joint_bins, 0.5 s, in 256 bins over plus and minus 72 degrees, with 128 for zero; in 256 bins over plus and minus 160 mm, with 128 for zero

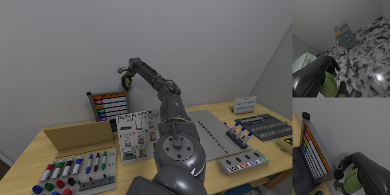R joints 78 76 -54 56 73 -73 -2, 478 -683 327, -3 0 -100, 92 -39 -3, 38, tips 15 20 124, 24 74 125, 6 73 126, -10 40 66, -21 39 59. L joints 100 71 -84 77 61 -85 52, 521 566 351, -2 -3 -100, -66 -75 4, 19, tips 17 -23 106, 17 -71 108, 6 -44 74, -10 -40 66, -21 -39 60. Torso joints 469. Base. Head -66 31. Camera 58 -83 681, 34 -78 -52, -92 -40 0

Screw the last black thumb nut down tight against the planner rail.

133 122 133 109 140 121 86 103 128 128 128 128 128 128 128 128 128 128 128 128 128 128 128 128 128 128 128 128 128 128 52 128 128 128 128 128 128 128 128 128 128 128 128 128 128 128 128 128 128 128 128 128
